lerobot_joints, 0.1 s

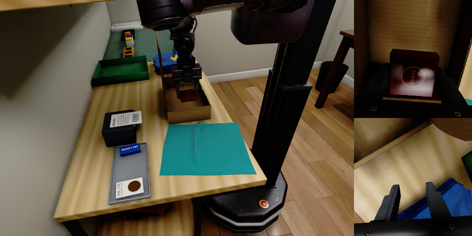R joints 106 73 -124 139 -64 -23 75, 349 -238 140, 26 5 -96, 93 -27 24, 37. L joints 90 22 -113 121 -70 -11 106, 313 53 91, 0 0 -100, -99 -15 0, 63. Torso joints 778. Base. Camera 316 790 548, 5 -79 -62, -100 -2 -6
{"right_j1.pos": 105.8, "right_j2.pos": 73.5, "right_j3.pos": -124.1, "right_j4.pos": 139.4, "right_j5.pos": -63.8, "right_j6.pos": -23.2, "right_j7.pos": 75.0, "right_grip.pos": 33, "left_j1.pos": 90.4, "left_j2.pos": 21.6, "left_j3.pos": -112.7, "left_j4.pos": 120.7, "left_j5.pos": -70.2, "left_j6.pos": -10.9, "left_j7.pos": 105.6, "left_grip.pos": 57, "t1.pos": 778.1, "forward.pos": 0.0, "left.pos": 0.0, "turn_left.pos": 0.0}

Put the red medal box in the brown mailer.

{"right_j1.pos": 105.8, "right_j2.pos": 73.5, "right_j3.pos": -124.1, "right_j4.pos": 139.4, "right_j5.pos": -63.9, "right_j6.pos": -23.2, "right_j7.pos": 75.0, "right_grip.pos": 33, "left_j1.pos": 89.7, "left_j2.pos": 21.3, "left_j3.pos": -113.2, "left_j4.pos": 120.0, "left_j5.pos": -69.7, "left_j6.pos": -11.6, "left_j7.pos": 105.1, "left_grip.pos": 54, "t1.pos": 777.9, "forward.pos": -0.2, "left.pos": 0.2, "turn_left.pos": 0.0}
